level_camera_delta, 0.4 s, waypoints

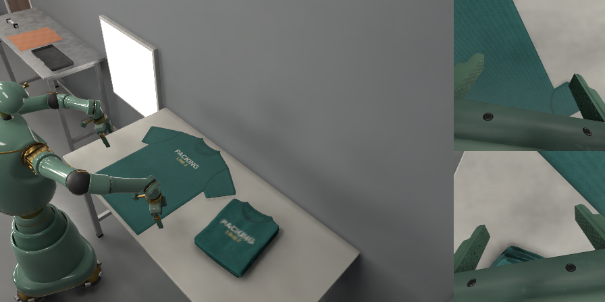R -232 1371 1018, 15 99 2, -12 0 99, 110. L -572 1322 1488, 20 98 3, -12 -1 99, 110. Base. Camera 1496, 4 68 73, 100 -5 0

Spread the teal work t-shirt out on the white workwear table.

R499510500 L500510500500500500500
